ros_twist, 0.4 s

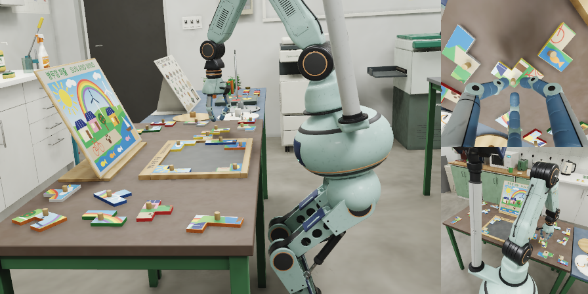R 333 -108 59, 1 0 -100, 99 14 1, 23, tips 0 -19 147, 17 9 147, -17 10 147. Base. Camera 142 1630 402, 10 -96 -26, -99 -9 -6

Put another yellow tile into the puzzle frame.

twist: {linear: {x: 0.004, y: -0.021, z: -0.023}, angular: {x: 0.01, y: 0.00, z: -0.11}}
gripper: {position: 0.023}
thumb: {thumb_x: 0.000, thumb_y: 0.000, thumb_z: 0.000}
index: {index_x: 0.000, index_y: 0.000, index_z: 0.000}
middle: {middle_x: 0.000, middle_y: 0.000, middle_z: 0.000}
cmd_vel: {linear: {x: 0.000, y: 0.000}, angular: {z: 0.000}}
